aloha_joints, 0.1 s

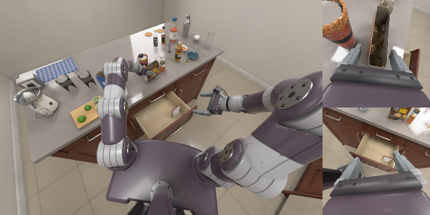R joints 26 -4 18 133 68 53 22, 361 -151 1151, 38 64 -67, 92 -30 25, 94. L joints 12 63 4 62 69 35 81, 720 207 1022, 61 -42 -67, -56 -83 1, 81. Torso joints 786. Camera 11 9 1647, 51 7 -86, 13 -99 0
[0.210, 1.093, 0.062, 1.088, 1.199, 0.614, 1.407, 0.86, 0.453, -0.061, 0.319, 2.325, 1.187, 0.924, 0.383, 1.00, 0.786]

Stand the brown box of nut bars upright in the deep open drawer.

[0.198, 1.135, 0.053, 1.046, 1.200, 0.604, 1.419, 0.64, 0.454, -0.061, 0.319, 2.325, 1.187, 0.925, 0.383, 1.00, 0.786]
